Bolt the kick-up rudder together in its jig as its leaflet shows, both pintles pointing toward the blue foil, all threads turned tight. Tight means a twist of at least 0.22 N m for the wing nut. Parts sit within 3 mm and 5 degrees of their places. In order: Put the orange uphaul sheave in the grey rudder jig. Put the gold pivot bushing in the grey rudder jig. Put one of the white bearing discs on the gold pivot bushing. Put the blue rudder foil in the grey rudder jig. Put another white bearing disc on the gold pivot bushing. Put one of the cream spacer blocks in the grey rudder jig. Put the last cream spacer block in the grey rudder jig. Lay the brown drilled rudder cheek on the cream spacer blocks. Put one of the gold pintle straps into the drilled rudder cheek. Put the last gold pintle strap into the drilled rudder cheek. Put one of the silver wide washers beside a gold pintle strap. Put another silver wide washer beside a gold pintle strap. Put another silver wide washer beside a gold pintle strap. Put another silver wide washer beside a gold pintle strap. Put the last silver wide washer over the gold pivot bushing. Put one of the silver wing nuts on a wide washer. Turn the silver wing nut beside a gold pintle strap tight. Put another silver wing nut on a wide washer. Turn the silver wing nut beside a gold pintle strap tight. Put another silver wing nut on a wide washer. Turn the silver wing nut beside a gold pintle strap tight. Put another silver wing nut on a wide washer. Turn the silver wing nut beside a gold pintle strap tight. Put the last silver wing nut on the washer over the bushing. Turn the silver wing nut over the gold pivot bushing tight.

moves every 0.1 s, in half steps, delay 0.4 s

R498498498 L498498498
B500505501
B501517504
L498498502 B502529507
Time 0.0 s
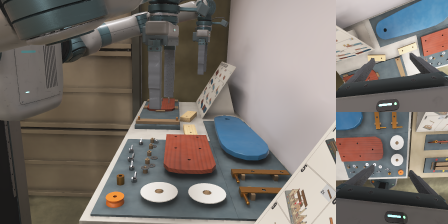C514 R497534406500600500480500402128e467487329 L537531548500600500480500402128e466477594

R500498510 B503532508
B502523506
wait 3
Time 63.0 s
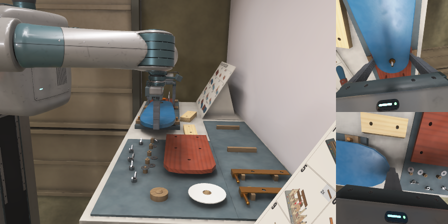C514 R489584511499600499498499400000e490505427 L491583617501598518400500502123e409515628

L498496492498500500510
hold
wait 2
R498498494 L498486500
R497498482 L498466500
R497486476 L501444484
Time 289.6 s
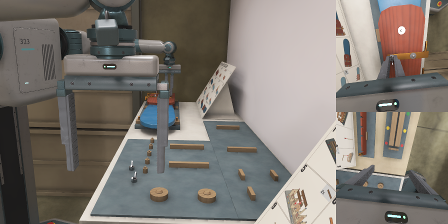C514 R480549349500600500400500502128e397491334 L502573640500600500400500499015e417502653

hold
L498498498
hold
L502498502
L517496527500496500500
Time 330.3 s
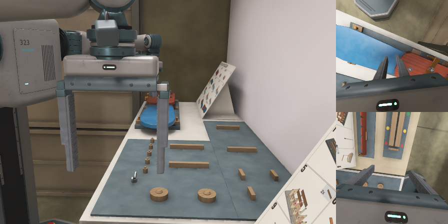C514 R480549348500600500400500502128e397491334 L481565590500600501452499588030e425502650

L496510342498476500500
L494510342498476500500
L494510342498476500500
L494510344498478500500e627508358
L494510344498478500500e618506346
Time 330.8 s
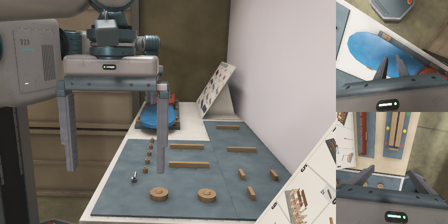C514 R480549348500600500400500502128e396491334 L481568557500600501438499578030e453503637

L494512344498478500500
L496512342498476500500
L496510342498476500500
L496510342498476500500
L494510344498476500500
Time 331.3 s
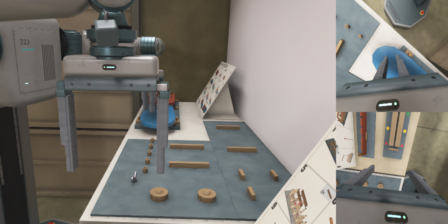C514 R480549348500600500400500502128e396490334 L480570530500600501428499569030e479505612

L494510344498476498500
L496510344498476498500
L496510344498478498500e524508339
L496510346498478500500e514504342
L496510346498478500500e504508342
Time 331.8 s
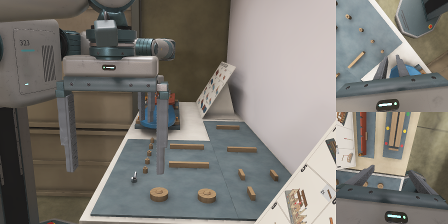C514 R480549348500600500400500502128e396491334 L480573497499600501417499556030e495507580

L496512346498476500500e496510346
L496512346498476498500
L496512346498476498500
L496510344498476498500
L498510346498476498500
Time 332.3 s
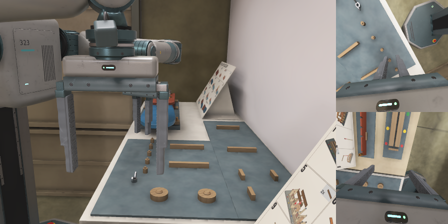C514 R480549348500600500400500502128e396491334 L479575467499600501409499542030e500508549

L497508354498478498500
L497508366498480498500
L498506390496484498500
L499504416496488498500
L500502448
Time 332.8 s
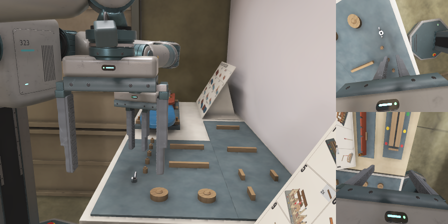C514 R480549348500600500400500502128e396491334 L479577440499600501404499529030e496510520

L501500474498496500500
hold
hold
hold
hold
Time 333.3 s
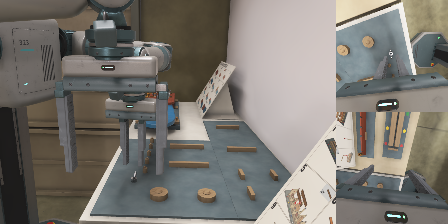C514 R480549348500600500400500502128e396491334 L478579416500600500401500517030e489511501

hold
hold
L500498506e500492498
Le500496500
L500498506
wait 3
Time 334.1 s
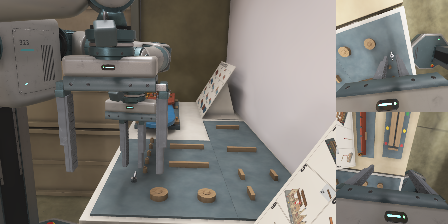C514 R480549348500600500400500502128e396491334 L478579415499600500401499516030e488512499

L498512504500500500497
L500526504
L500542504
L500550504
L498548502
L498540504
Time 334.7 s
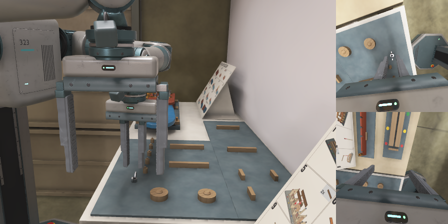C514 R480549348500600500400500502128e396491334 L478579415499600500401499516026e489511500

L498526502
hold
L500504502
hold
hold
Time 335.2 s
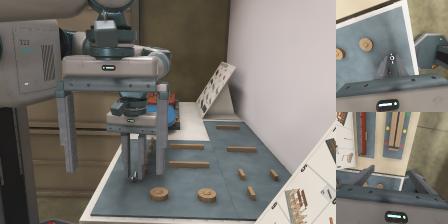C514 R480549348500600500400500502128e396491334 L479588415499600500401499516027e488517500

hold
L498498502500500498474
hold
hold
hold
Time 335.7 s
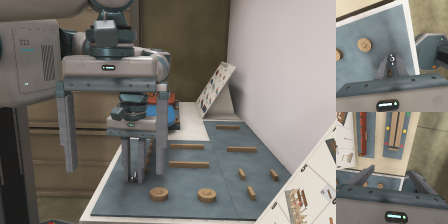C514 R480549348500600500400500502128e396491334 L479590415499600500401499516027e488518500

L498494502
L498474502
L500450508498498500500
L501428528498492500500e517456523
L504418558500484500500
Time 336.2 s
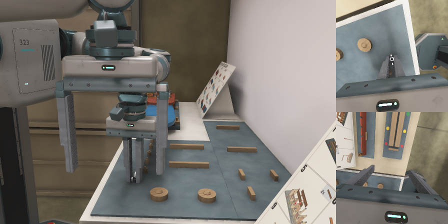C514 R480549348500600500400500502128e396491334 L479590415500600500401500516015e488518500

L508430598500476502500
L511448628500468502500
L513470649500462502500
L512482659502458502500
L512490663502458502500
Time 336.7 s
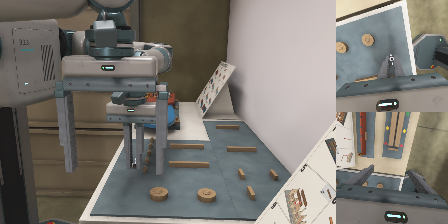C514 R480550348500600500400500502128e396491334 L479580420501600500401501512015e490512503

L512492663502458502500e523500649
L512492663502458502500e515498653
L512492665502456500500e506496654
L512492665502456500500e498496660
L512494665502456500500
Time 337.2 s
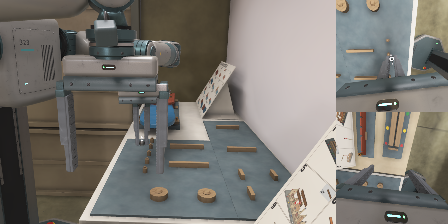C514 R480549348500600500400500502128e396491334 L482575447500600499401500487015e498510528

L512492663502458502500
L512492663502458502500
L512494665502458502500
L512494665502458502500
L512492663500456500500
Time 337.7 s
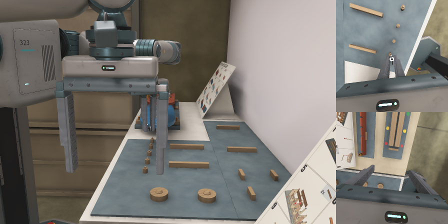C514 R480549348500600500400500502128e396491334 L484573477501600499408500460015e500509558

L512492663500456500500e424488661
L510492660502458500500
L510492660502458500500
L510492660502458500500
L512492661502458500500
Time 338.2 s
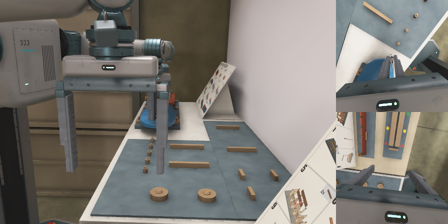C514 R480549348500600500400500502128e396491334 L487572508500600499423500436015e492509590

L512492661500458500500
L512492661500458500500
L512492661500458500500
L512492661502458500500
L512492661502458500500
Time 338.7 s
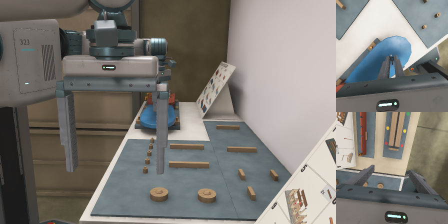C514 R480549348500600500400500502128e396491334 L490571538500600500444500417015e473506619

L512492661502458500500
L512492661502458500500
L510492660502456500500
L510490660502458500500
L510490658502458500500
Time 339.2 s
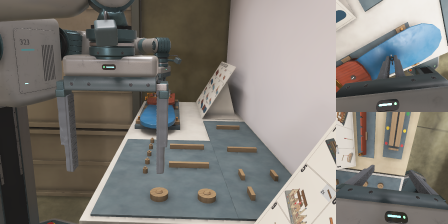C514 R480549348500600500400500502128e396491334 L493570568500600499469499405015e449504639

L511490652502460498500e425494527
L511492640502462498500e437498522
L508494616502468498500e455502514
L507494588502476500500
L502496556
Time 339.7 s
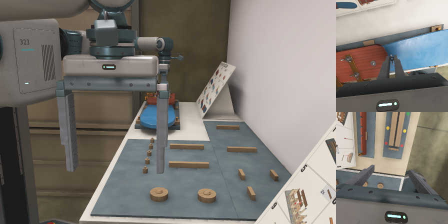C514 R480549348500600500400500502128e396491334 L495568599499600499496499400015e428501649

L501498528502492500500
hold
hold
hold
hold
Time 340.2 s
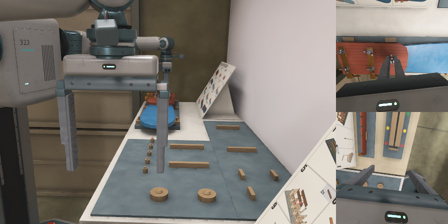C514 R480549348500600500400500502128e397491334 L497568618500600500514500401015e419501652

hold
hold
L496496496
hold
hold
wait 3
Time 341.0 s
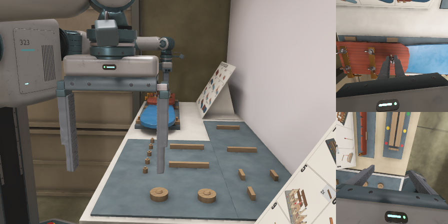C514 R480549348500600500400500502128e397491334 L497568619500600500515500401015e419501652

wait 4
L480500495
L464502493
L458508493
L464512495
L478518495498500500500
L488522498
L494524500
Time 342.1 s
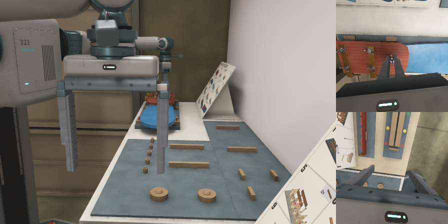C514 R480549348500600500400500502128e396491334 L496568618500600500515500401015e417501653

L496524500
hold
L498508500500508500500
L496502498500546500500
L496500500500590500500
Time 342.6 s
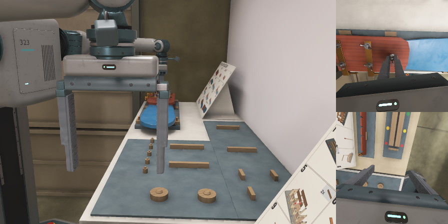C514 R480549348500600500400500502128e397491334 L491572617500600500515500401015e414500653

L496500500500626500500e506504500
L496500500500644500500
L496500498500652500500
L496500498500648500500
L496500498500610500500
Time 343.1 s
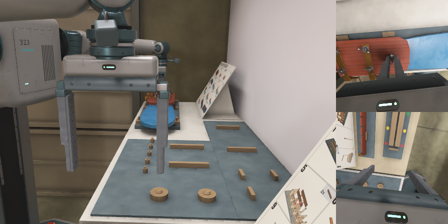C514 R480549348500600500400500502128e396491334 L491574617500600500498500400015e413500653

L496500498500568500500
hold
hold
hold
hold
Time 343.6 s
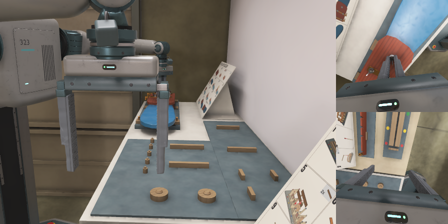C514 R480549348500600500400500502128e396491334 L491574617500600500419500441015e414500653

L496500498500500500528
hold
hold
hold
L498498494
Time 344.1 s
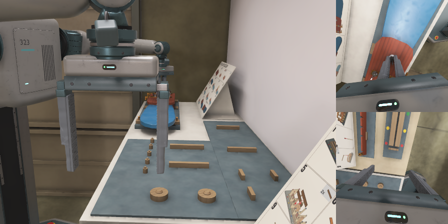C514 R480549348500600500400500502128e397491334 L491574617500600500412500452015e414500653

L495496468500496500500
L490496440500492500500
L478496433500488500500
L466498447500486500500
L453498476500484500500e480506505
L444498500500484500500
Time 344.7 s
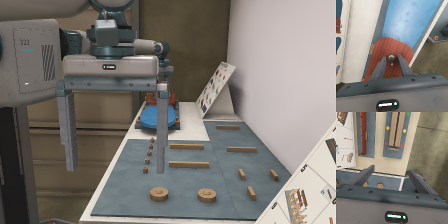C514 R480549348500600500400500502128e396491334 L491574616500600500412500452043e414500653

L445498526500484500500
L454498544500486500500
L472498555500486502500
L492498558500484500500
L518498547500484500500
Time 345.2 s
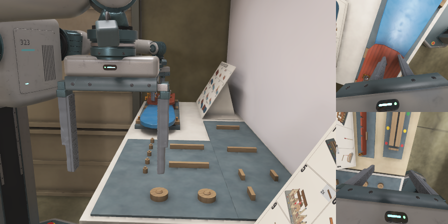C514 R480549348500600500400500502128e396491334 L485574608500600500417500444043e413500653

L537500533500484500500
L552500510500486500500
L558500488500484500500
L555498464500486500500
L546498448502484500500
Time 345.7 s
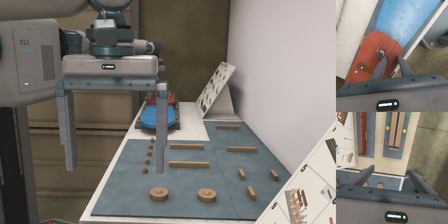C514 R480549348500600500400500502128e397491334 L480574617500600500423500436043e404500655

L528498439502486498500
L508498438500486498500
L482498451500486498500
L459498467498486498500
L444498488498486500500
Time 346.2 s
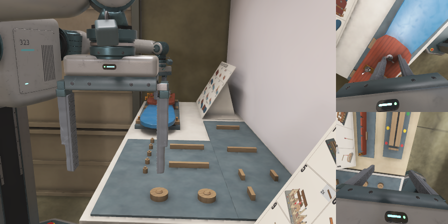C514 R480549349500600500400500502128e397491334 L490574615499600500430499429043e414500653

L438498510498486500500
L443498530500484502500e444500512
L454498544500484502500
L476500553500484500500
L500500552500486500500
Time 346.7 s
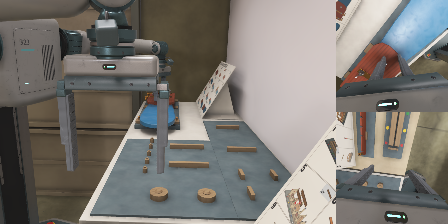C514 R480549348500600500400500502128e396491334 L488574607500600500437500423044e416500653

L527500541500486500500
L545500526500484500500
L560500504500484500500
L565500484500484500500
L557498464502486500500
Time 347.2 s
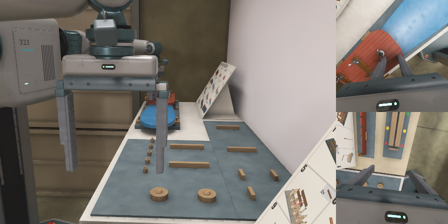C514 R480549348500600500400500502128e396491334 L481574614500600500445500417043e406500654

L546498450502486498500
L522498445500486498500
L496498446500486498500
L471498459498486498500
L451498470498486498500
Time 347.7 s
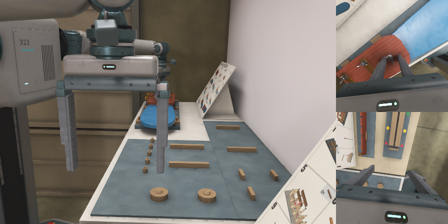C514 R480549348500600500400500502128e397491334 L491574615499600499453499412043e415501653

L438498492498486500500
L436498510500484500500
L443498532500484502500e444496512
L458498545500484500500e446500510
L486498550500484500500
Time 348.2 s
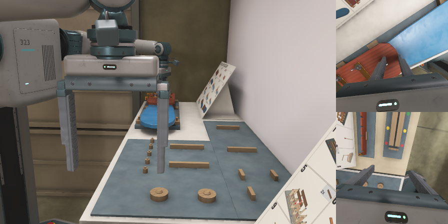C514 R480549348500600500400500502128e396491334 L491575607500600500462500408044e419501652

L510500548500484500500
L537500537500486502500
L555500524500486500500
L566500502500486500500
L567498482500484500500
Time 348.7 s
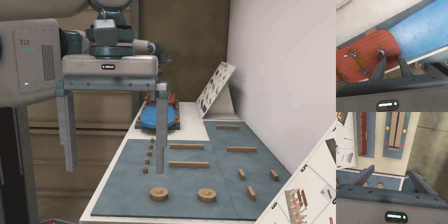C514 R480549348500600500400500502128e396491334 L482574611500600500471500404043e409500654

L555498466500484500500
L538498453500486500500
L510498450500486498500
L486498451500486498500
L461498461500486498500
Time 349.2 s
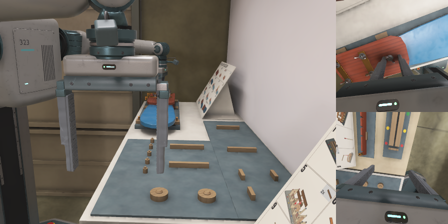C514 R480549348500600500400500502128e397491334 L492575615500600499481499402043e416501653

L443498474500486500500
L434498494500486500500
L433498514498484500500
L449498532498484500500
L470498545500484500500e460502509
